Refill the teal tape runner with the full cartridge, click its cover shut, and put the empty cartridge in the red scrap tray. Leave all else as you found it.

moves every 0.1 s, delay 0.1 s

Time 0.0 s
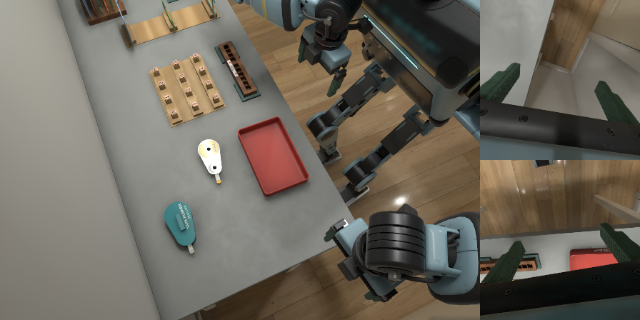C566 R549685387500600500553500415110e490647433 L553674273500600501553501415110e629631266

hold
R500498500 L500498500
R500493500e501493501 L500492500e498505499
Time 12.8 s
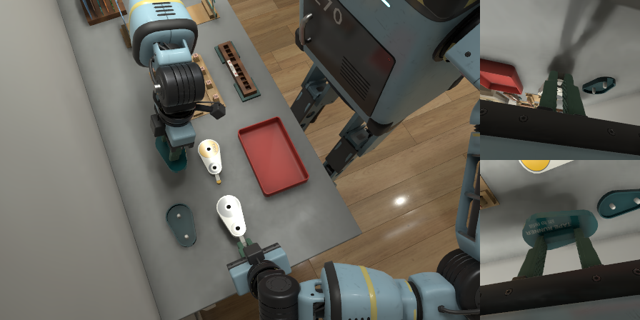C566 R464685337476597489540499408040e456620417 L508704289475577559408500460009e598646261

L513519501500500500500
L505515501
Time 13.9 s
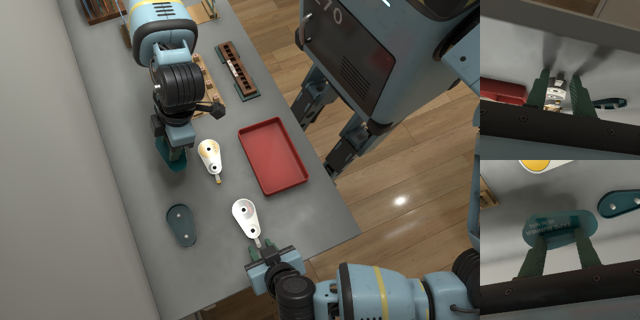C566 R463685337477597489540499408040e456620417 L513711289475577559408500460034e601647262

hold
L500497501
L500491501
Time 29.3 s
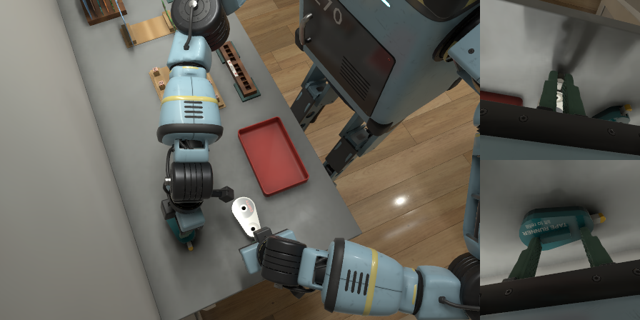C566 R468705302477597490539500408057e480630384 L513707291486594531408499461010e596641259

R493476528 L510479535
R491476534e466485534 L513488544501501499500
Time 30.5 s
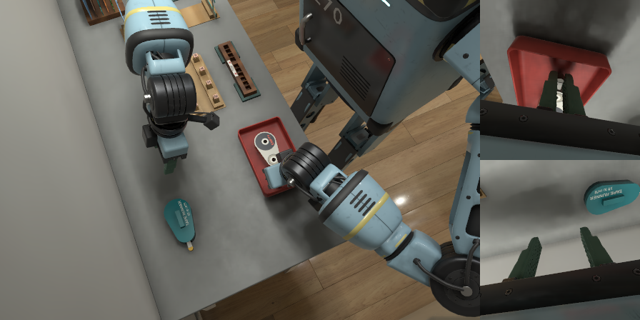C566 R461683330477597490539500408057e457619411 L526710333488594532407500464010e592653266

hold
hold
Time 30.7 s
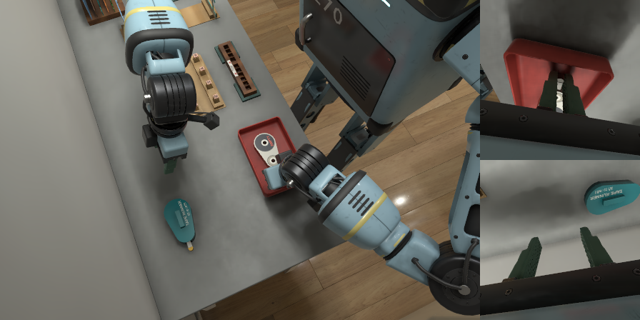C566 R461683331477597490539500408057e457619411 L526711333488594532407500464010e592653266

hold
L500500500500500500519
hold
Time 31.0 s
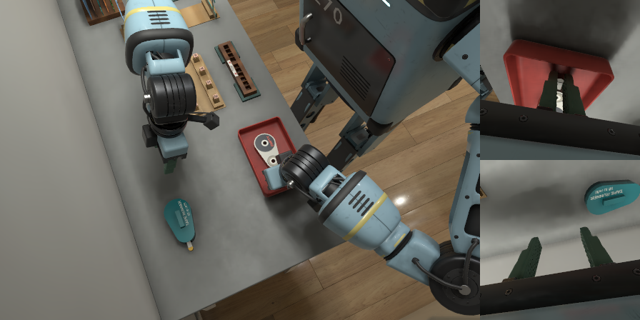C566 R461683331477597490539500408057e458619411 L527711333488594532407500464010e592653266

hold
hold
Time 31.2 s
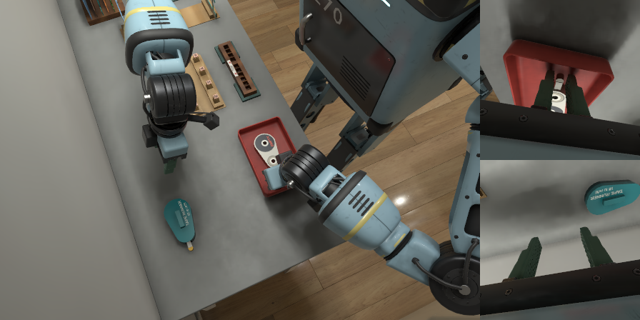C566 R461683331477597490539500408057e458619411 L527711333488594532407500464029e592653266

L500497500
L500492500
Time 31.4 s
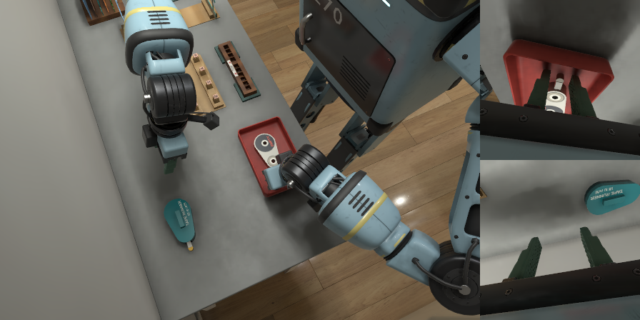C566 R461683331477597490539500408057e458619411 L527711333488594532407500464029e592653266

L500483500
L500473499
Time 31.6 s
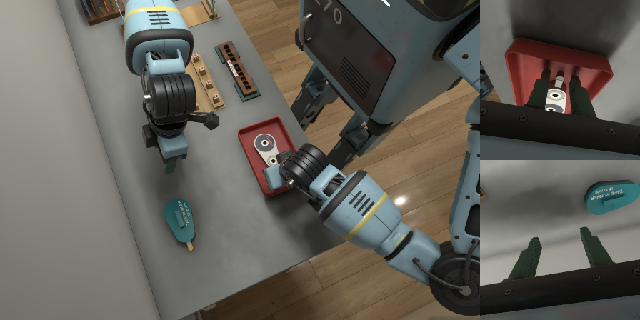C566 R461683331477597490539500408057e458619411 L527708333488594532407500464029e592652266

L501464497
L501458496
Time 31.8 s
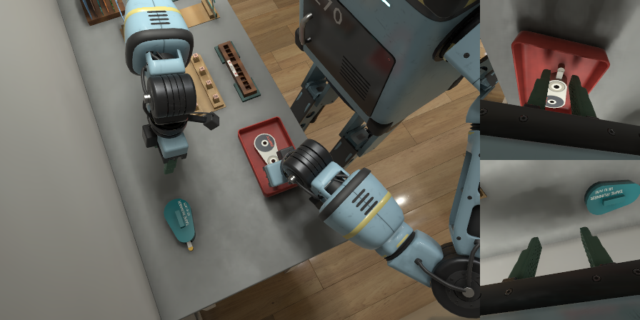C566 R461683331477597490539500408057e458619411 L527701333487594532407500464029e591649264

L501461496
L501471497
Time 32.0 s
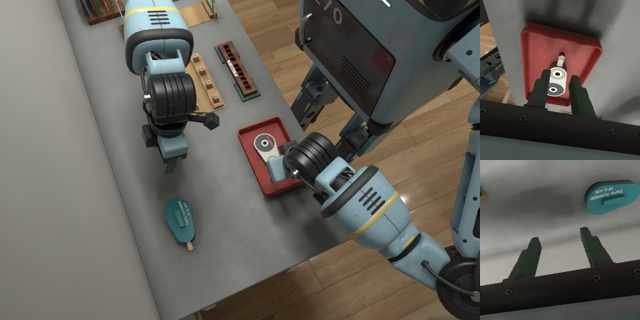C566 R461683330477597490539500408057e458619411 L527692332487594532407500464029e590645262

L501483499e497490495
L501493499
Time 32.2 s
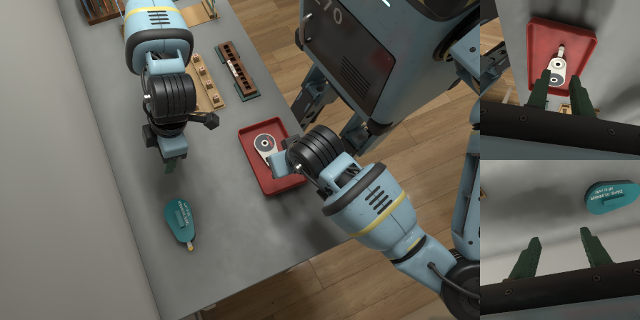C566 R461683331477597490539500408057e458619411 L527687331487594531407500464029e589643261

hold
hold
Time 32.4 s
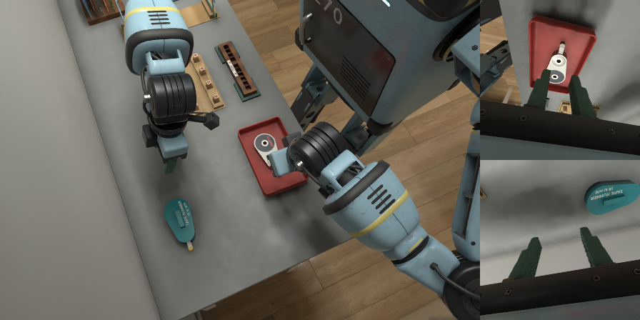C566 R461683331477597490539500408057e458619411 L527686331488594531407500464029e589643261

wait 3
R499499500
hold
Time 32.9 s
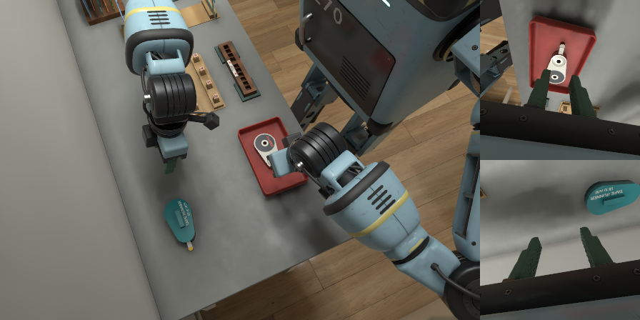C566 R461683331477597490539500408057e458619411 L527686331488594532407500464029e589643261

hold
hold
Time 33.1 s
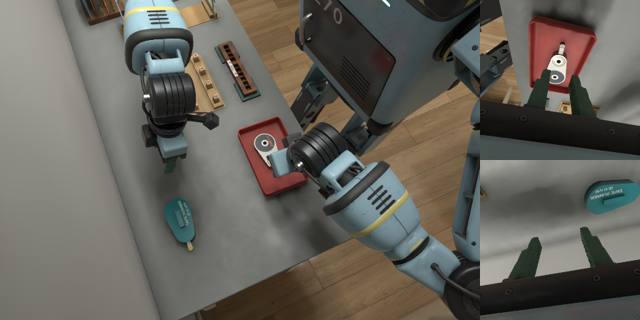C566 R461683330477597490539500408057e458619411 L527686331488594532407500464029e589643261

hold
hold
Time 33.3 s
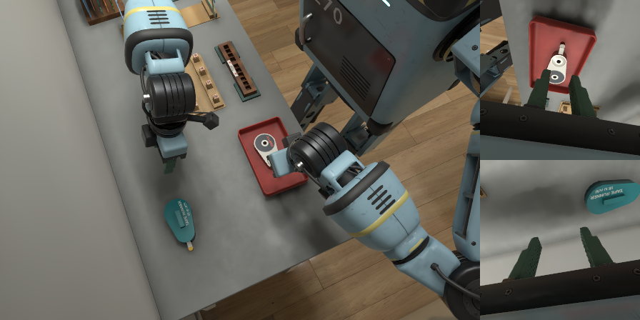C566 R461683330477597490539500408057e458619411 L527686331488594532407500464029e589643261

hold
hold
